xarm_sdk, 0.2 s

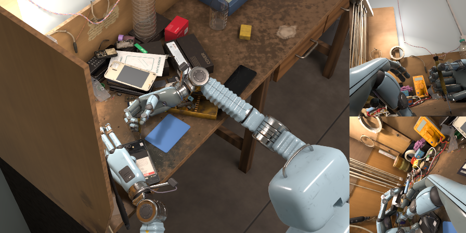R 784 -1 860, -52 84 15, 78 54 -32, 4, tips 17 76 127, 24 94 124, 7 100 128, -11 108 123, -28 111 106. L 791 80 822, 59 -55 -60, -73 -6 -68, 108, tips 15 -30 126, 25 -155 128, 6 -155 127, -9 -63 72, -21 -61 62. Camera 79 683 2145, 39 -47 -79, -77 -64 0
right.set_servo_cartesian([784.0, -1.4, 859.7, -64.7, -69.2, 8.2])
right.set_gripper_position(33)
right.move_thumb(17.4, 76.4, 127.2)
right.move_index(24.0, 94.2, 124.4)
right.move_middle(7.4, 100.0, 127.7)
right.move_ring(-11.4, 108.4, 122.6)
right.move_little(-27.7, 111.3, 106.0)
left.set_servo_cartesian([790.6, 79.6, 822.1, -131.4, -25.7, -111.8])
left.set_gripper_position(850)
left.move_thumb(14.9, -30.3, 126.4)
left.move_index(24.6, -155.2, 127.8)
left.move_middle(6.2, -155.2, 127.0)
left.move_ring(-9.3, -62.8, 71.7)
left.move_little(-20.7, -61.0, 62.4)

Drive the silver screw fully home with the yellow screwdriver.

right.set_servo_cartesian([784.7, -1.5, 858.6, -65.1, -69.1, 8.3])
right.set_gripper_position(0)
right.move_thumb(19.1, 83.0, 125.1)
right.move_index(22.6, 86.1, 121.4)
right.move_middle(8.1, 100.4, 127.3)
right.move_ring(-11.3, 108.5, 122.6)
right.move_little(-27.6, 110.6, 106.3)
left.set_servo_cartesian([791.2, 79.3, 820.7, -131.2, -25.7, -111.9])
left.move_thumb(14.1, -28.6, 126.0)
left.move_ring(-9.6, -63.0, 71.2)
left.move_little(-19.9, -61.1, 62.3)
